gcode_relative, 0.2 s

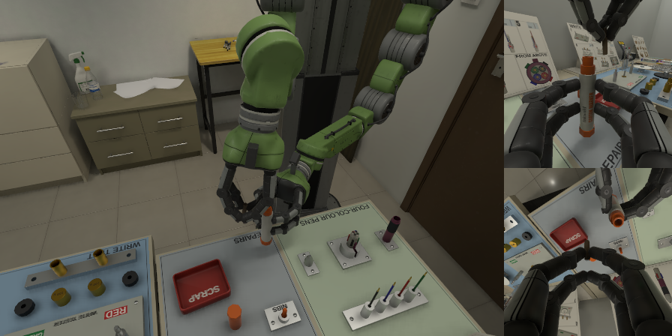R 572 -359 190, 23 -18 -96, 27 96 -11, 2, tips 18 -9 146, 18 8 147, -18 4 146, -18 -7 146. L 529 -307 99, 81 -59 0, -59 -81 0, 14, tips 19 14 146, 18 -16 146, -18 -16 146, -18 15 146. Base. Camera 903 -391 564, -76 10 -65, 14 99 0

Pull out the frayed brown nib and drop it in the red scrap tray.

T1 G91 G1 X13.7 Y-32.3 Z-29.7 A-4.3 B1.2 C0.0 S0.0
T1 M100 (thumb) 0.0 5.2 -3.6
T1 M100 (index) 0.0 -8.2 -6.7
T1 M100 (middle) 0.0 -6.5 -6.5
T1 M100 (ring) 0.0 7.0 -6.1
T2 G91 G1 X0.4 Y-0.3 Z-0.3 A0.0 B0.0 C0.0 S0.5
